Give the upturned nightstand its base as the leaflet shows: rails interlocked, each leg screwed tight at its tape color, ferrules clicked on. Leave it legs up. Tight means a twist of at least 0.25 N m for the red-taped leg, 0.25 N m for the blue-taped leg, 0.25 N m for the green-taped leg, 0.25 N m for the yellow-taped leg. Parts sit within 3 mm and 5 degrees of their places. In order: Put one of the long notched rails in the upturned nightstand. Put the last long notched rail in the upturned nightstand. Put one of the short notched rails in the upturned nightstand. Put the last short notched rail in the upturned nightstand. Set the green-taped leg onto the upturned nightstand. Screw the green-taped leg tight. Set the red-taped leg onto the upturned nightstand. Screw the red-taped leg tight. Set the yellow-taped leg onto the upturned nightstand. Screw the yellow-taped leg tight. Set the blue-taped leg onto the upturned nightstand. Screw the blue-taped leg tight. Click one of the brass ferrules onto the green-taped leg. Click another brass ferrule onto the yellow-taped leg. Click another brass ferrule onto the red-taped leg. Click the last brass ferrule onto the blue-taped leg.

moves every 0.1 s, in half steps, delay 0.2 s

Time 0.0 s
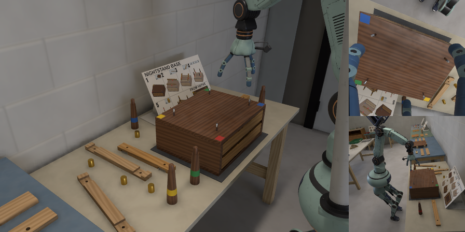C528 R564599532500600500424500435142t500418647i571541647m429541647e601500463

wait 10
B505500498
B516498493
B531496487
B545495482
B554494478
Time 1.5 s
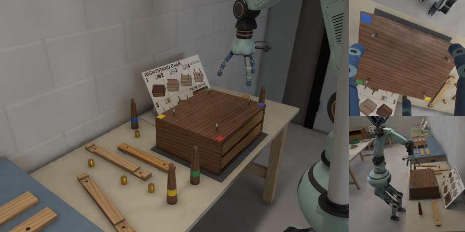C528 R564599534499600501424500435142t500418647i571541647m429541647e600500465

B557493477
B554493478
B545495481
B533496486
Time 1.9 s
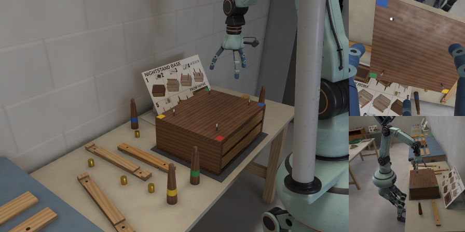C528 R557600556500600500420500440142t500418647i571541647m429541647e590499485

B518498493
hold
hold
hold
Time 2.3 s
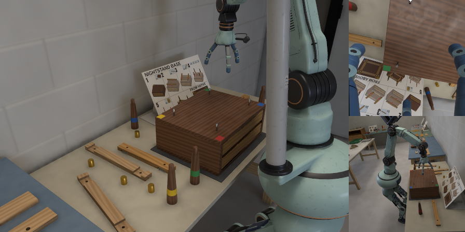C528 R553600572500600500417500444142t500418647i571541647m429541647e584500499

hold
hold
hold
hold
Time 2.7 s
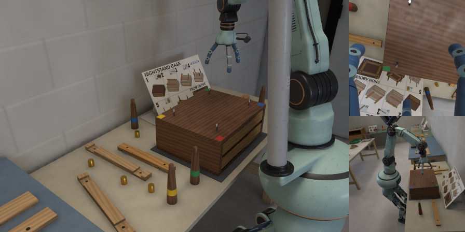C528 R554599571500600500417500444142t500418647i571541647m429541647e584500498

R487506484t500505500i495497500m505497500
R467514466t500512500i490494500m510494500
R446522447i490494500m510494500
R434528434500498500500t500510499i491495499m509495499
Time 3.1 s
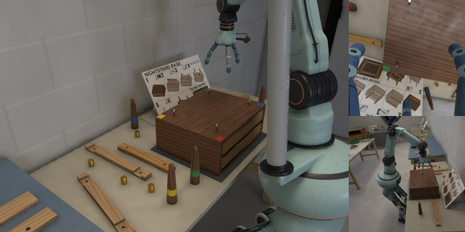C528 R553600570500600500417500444142t500419647i570540647m430540647e584499498

R429532426t500506500i491495500m509495500
R427534425t500505500i490495500m510495500
R427534422t500505500i490494500m510494500
R427534422t500507500i490494500m510494500
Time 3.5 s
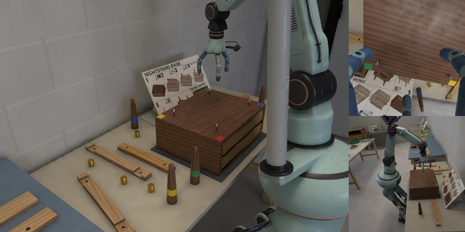C528 R540606557500600501418501443117t500433646i557533647m443533647e581499494

R426532424499498502500t500508500i491495500m509495500
R426532427t500508500i496498500m504498500
R426532424t500508500i497498500m503498500
R427534425t500508500i498499500m502499500
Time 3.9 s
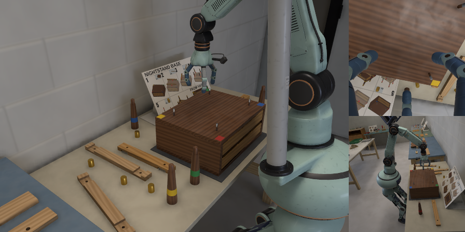C528 R524613540500600501418501443094t500440647i546526647m454526647e576499492

R426534424499498502500i487492498m513492498
R426534424t500501500i499499500m501499500
R425532426t500509499i490494499m510494499
R425532426t500501500i505503501m495503501
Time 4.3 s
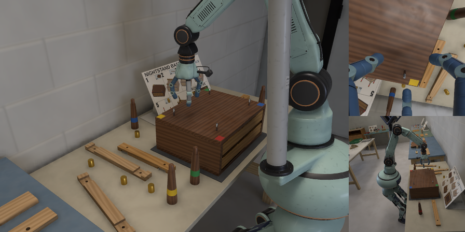C528 R508620523500600501419501442081t500450647i541524647m459524647e567502491

R426534424499498502500
R427534425
R426534424
R425532426
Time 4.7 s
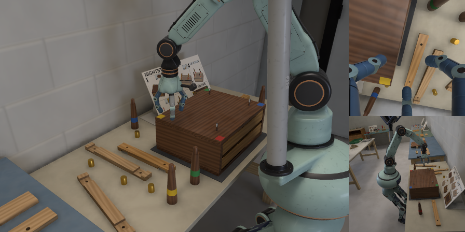C528 R493627507500600501419501441075t500453647i539522647m461522647e555507489

R426532427
R426534427499498502500
R427534425
R426534424
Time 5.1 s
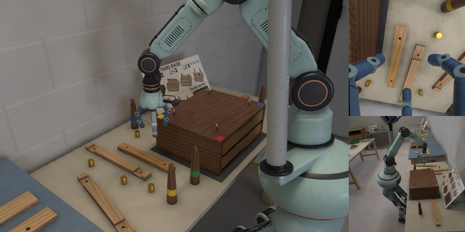C528 R477634490500600501419501441080t500451647i541524647m459524647e542515483

R426534424
R425534426499498502500
R425532426
R426534424
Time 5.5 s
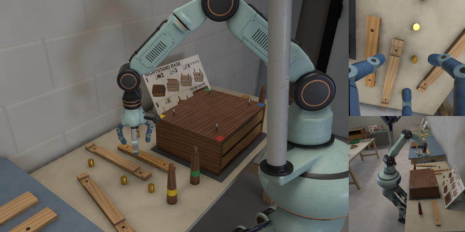C528 R461642473500600501420501440080t500451647i541524647m459524647e529526476

R426534424
R426538427
R437552436499498502500
R451566451
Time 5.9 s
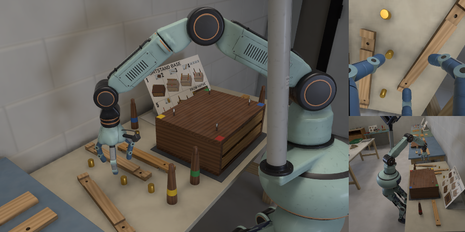C528 R445649457500600500420500440080t500451647i541524647m459524647e518541466

R471566471
R488552489
R497528501
hold
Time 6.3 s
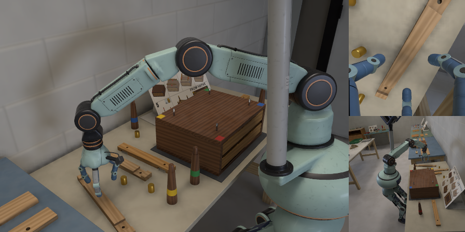C528 R435661445501600500421500439080t500451647i541524647m459524647e511559459

hold
hold
R498520503
R497540505
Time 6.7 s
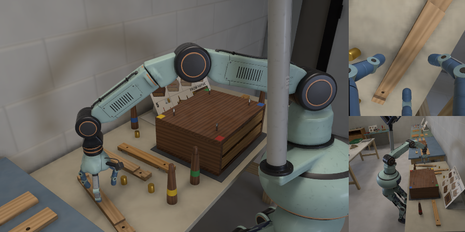C528 R434665445500600500421500439080t500451647i541524647m459524647e510562458

R498556503501500503500
R499558502
R500550500
R500534500500500500500
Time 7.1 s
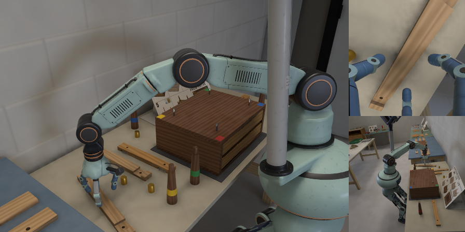C528 R434672446499600500421499439080t500451647i541524647m459524647e509567458

R500516500
hold
hold
hold
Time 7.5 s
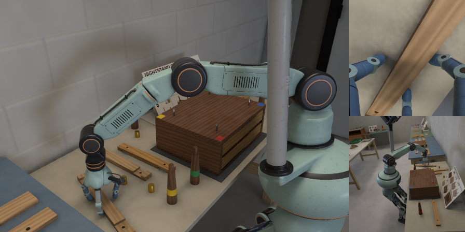C528 R434680446499600500421499439080t500451647i541524647m459524647e508573458

Rt500521500
Rt500523501
Rt500523500
Rt500513500
Rt500516497i501500499m499500499
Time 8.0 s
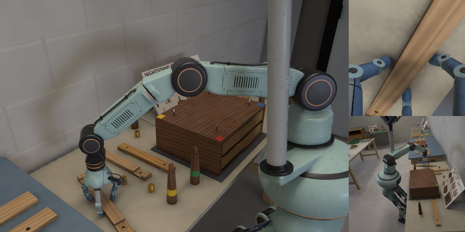C528 R434680446499600500421499439070t500466647i541524647m459524647e508573458

Rt500520494
Rt500523492i502496499m498496499
Rt500522490i502492499m498491499
Rt500521488i502485499m498485499
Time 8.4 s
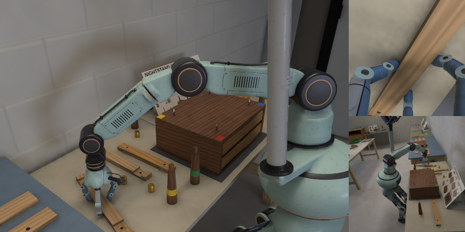C528 R434680446499600500421499439067t500477648i542528646m458529646e508573458

Rt500519488i501480499m499480499
hold
hold
hold
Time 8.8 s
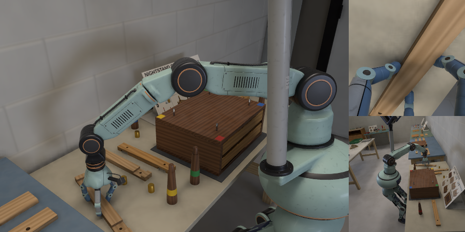C528 R434680446499600500421499439067t500479647i543529646m457529646e508573458

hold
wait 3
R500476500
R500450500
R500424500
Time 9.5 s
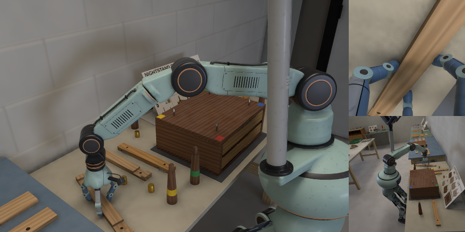C528 R434680446499600500421499439066t500477647i542527646m458527646e508573458

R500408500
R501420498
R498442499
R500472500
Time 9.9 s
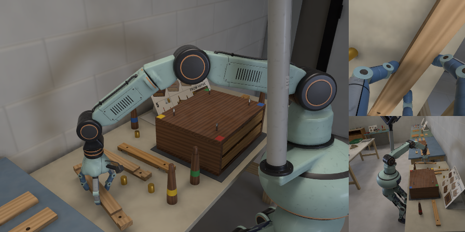C528 R434665446498600500421499439066t500477647i542526646m458527646e510562459

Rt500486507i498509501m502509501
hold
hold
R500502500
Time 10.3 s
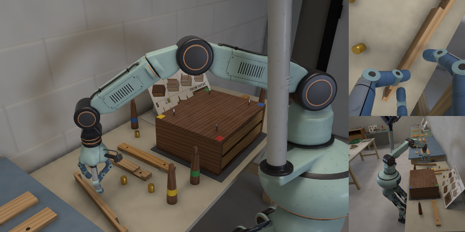C528 R434657446499600500421499439047t500496638i543513645m457513645e512557459

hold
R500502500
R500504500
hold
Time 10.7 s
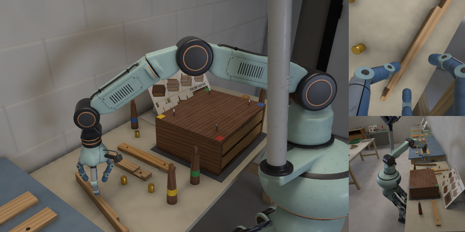C528 R434658446499600500421499439063t500479646i542524647m458524647e511557459

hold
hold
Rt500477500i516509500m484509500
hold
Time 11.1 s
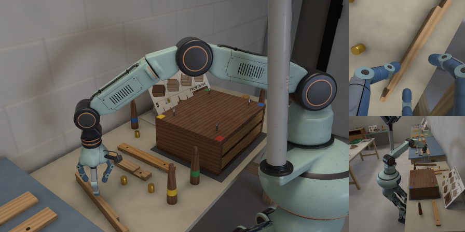C528 R434658446499600500421499439063t500479646i542524647m458524647e511557459

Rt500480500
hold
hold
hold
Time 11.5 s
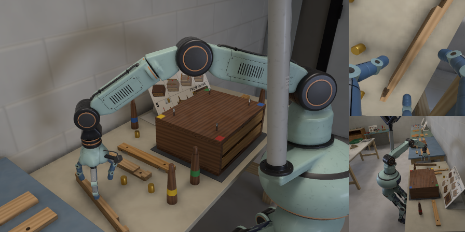C528 R434658446499600500421499439100t500457647i557533647m443533647e511557459

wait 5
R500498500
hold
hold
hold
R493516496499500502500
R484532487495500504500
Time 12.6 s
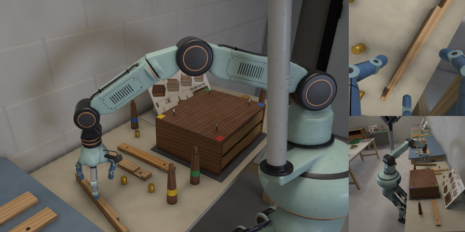C528 R434658446499600500421499439102t500455647i558533647m442533647e511557459

R478544483494498506500
R478548483496498507500
R486550488497498505500
R491548492498500503500
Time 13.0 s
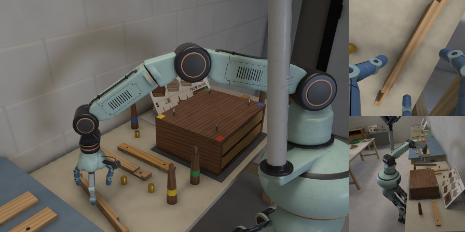C528 R431664443497600497421496439102t500455647i558533647m442533647e510563458

R492536494
R491522492499500502500
R489506491
R489496491
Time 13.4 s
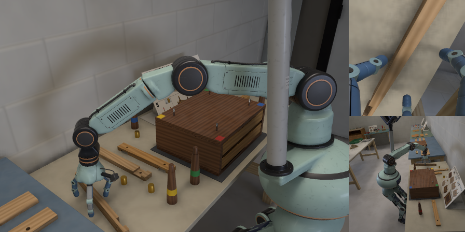C528 R428673441495600496421493438102t500455647i558533647m442533647e508572457

R488492492
R487492491
R488494489
R488496489
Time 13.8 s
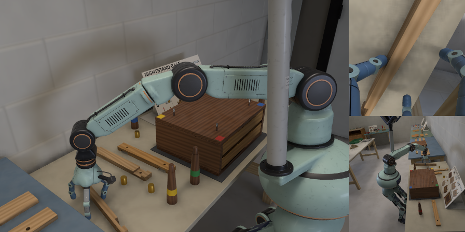C528 R426673439494600495422492438103t500455647i558533647m442533647e508576456

R485496490
R487498491
hold
R498500496
